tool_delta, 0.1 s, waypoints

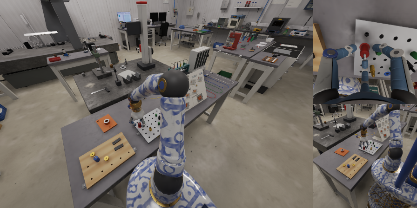R -125 629 467, 0 100 0, 96 0 30, 45, tips 0 -31 146, 27 14 146, -26 16 147. Base. Camera 685, 0 68 73, 100 0 0

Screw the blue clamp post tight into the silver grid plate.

R497495478500500498501t500499500i500501500m499500500 B500500501
